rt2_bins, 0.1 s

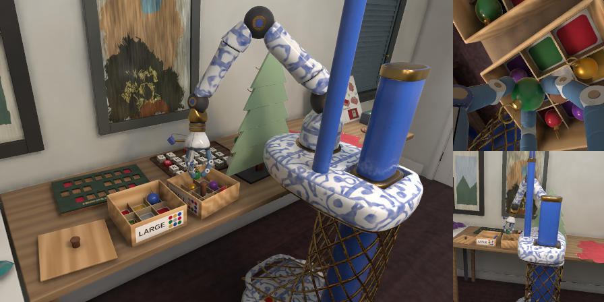R 294 369 133, -24 18 -95, 50 -82 -29, 32, tips 0 -25 146, 21 12 146, -20 12 146. Base. Camera -538 944 707, 69 -59 -43, -63 -78 6

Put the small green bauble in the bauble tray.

0 128 128 128 128 128 128 224 128 127 128 129 129 128 126 128 128 128 128 128
